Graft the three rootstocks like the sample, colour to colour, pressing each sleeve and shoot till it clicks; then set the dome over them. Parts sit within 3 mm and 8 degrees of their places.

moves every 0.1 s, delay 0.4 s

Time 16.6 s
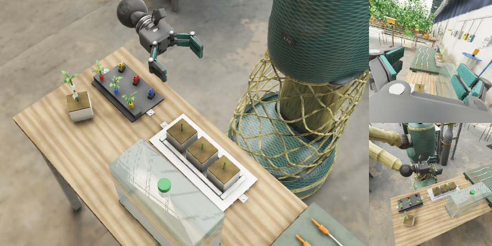C557 R495710436562507422422503438112e464654590

hold
R501500500 B500500494
B500500479
R500499501 B500500461
B500500449
R500499502 B500500447
B500500453
B500500466
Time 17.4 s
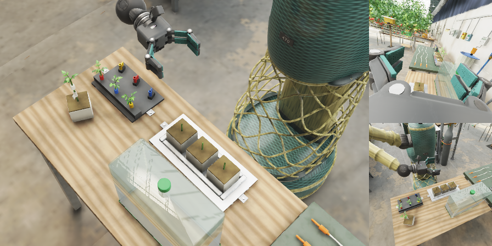C557 R491711441559507420419504441112e466654594

hold
R501501497
hold
hold
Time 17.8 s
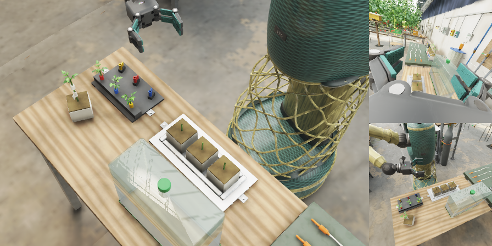C557 R479710462547507412412503453112e477654616

hold
hold
hold
hold
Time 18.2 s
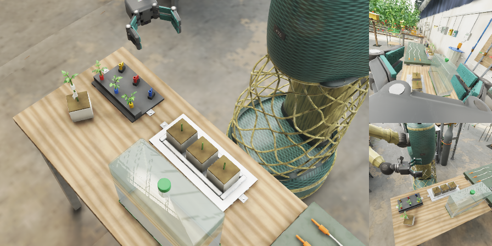C557 R478710463546507411411504454112e479654619

hold
hold
R499511504502502500460
R498523510504505501460
R496534516507508501460
